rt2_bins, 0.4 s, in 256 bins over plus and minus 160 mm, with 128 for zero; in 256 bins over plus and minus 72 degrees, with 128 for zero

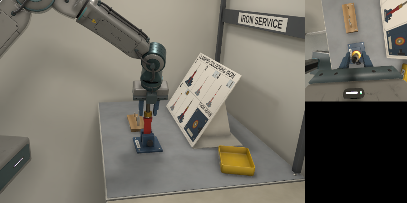R 548 315 130, -9 38 -92, 98 21 -1, 37. Camera 630 -629 504, -7 94 -33, 100 8 3

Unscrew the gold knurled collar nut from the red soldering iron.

0 126 129 127 126 128 43 170
